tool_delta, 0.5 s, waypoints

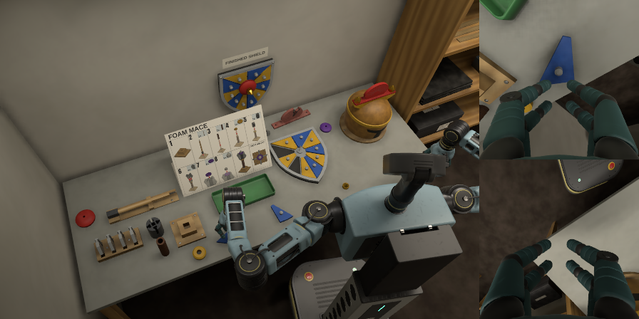R 795 1380 904, 0 100 0, -98 0 20, 22, tips 19 -19 131, 19 19 131, -19 19 131, -19 -19 131. L -45 1447 625, -7 97 -22, 96 0 -29, 22, tips 19 19 131, 19 -19 131, -19 -19 131, -19 19 131. Base. Camera 1515, 0 83 56, 100 0 0

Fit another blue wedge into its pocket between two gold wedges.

R500500500500500500501i500500500m500500500r500501500 L509499535500500501499t500500500i500501500m500500500r500500500
